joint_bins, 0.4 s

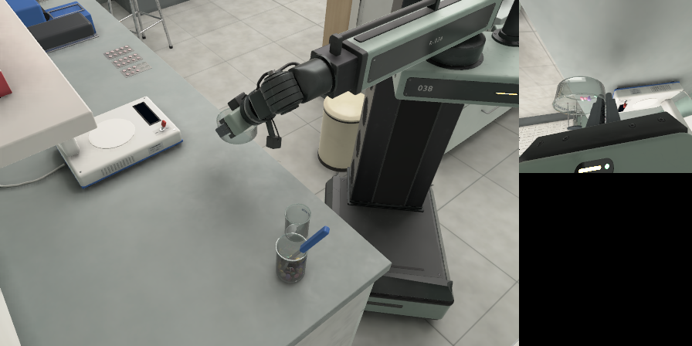R joints 47 36 -42 -81 -99, 335 -550 109, -38 -57 -73, 83 -56 0, 6. Torso joints 676. Camera 1092 -348 767, -68 -11 -72, -14 99 -1

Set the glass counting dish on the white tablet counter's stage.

129 164 131 143 110 0 128
